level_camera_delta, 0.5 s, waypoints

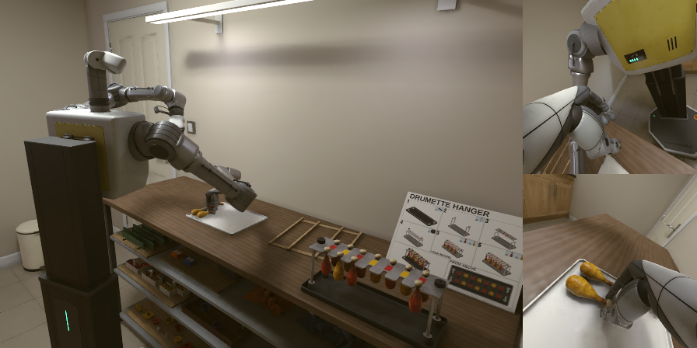R -248 670 1657, -9 99 -11, -77 0 64, 6, tips 16 34 134, 17 65 135, 7 47 76, -11 43 68. L -372 303 1456, 0 100 0, -27 0 96, 35, tips 14 -25 134, 25 -77 136, 7 -76 135, -11 -44 71. Base. Camera 691, 0 27 96, 100 -2 0

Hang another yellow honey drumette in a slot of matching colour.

R500492500511500491494t501508498i501493498m500500496r500501495 L500500500t500500500r500500499 B500500500
